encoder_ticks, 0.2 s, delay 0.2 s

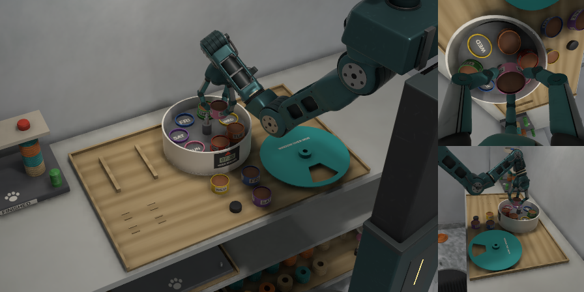R joints -7 34 90 -32 -108 -123, 554 23 186, -4 12 -99, -44 89 13, 50, tips 0 -33 152, 28 16 152, -29 17 152. Torso joints 719. Base. Camera -566 960 1333, 57 -48 -67, -64 -77 0
1966,2433,3068,1682,819,649,50,0,-33,152,28,16,152,-29,17,152,719,0,0,2048

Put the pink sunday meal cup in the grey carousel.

1848,2441,2921,1673,863,828,35,0,-23,149,15,9,147,-15,9,147,719,0,0,2048
